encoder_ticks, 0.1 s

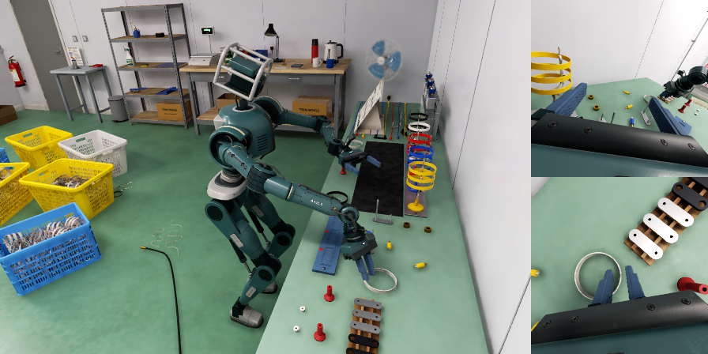R joints 95 48 -120 60 80 -50 57, 636 -487 59, 40 -29 -87, -57 -82 1, 22. L joints 68 33 -82 105 -8 -30 81, 579 -31 212, 76 -65 -9, -65 -76 1, 110. Torso joints 361. Base. Camera 651 -1379 887, -32 82 -47, 94 34 -6
3126,2595,683,2733,2958,1481,2697,22,2825,2420,1111,3237,1959,1701,2972,110,361,0,0,2048

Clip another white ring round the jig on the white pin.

3078,2570,693,2683,2963,1512,2688,22,2825,2420,1111,3237,1959,1701,2972,110,361,0,0,2048
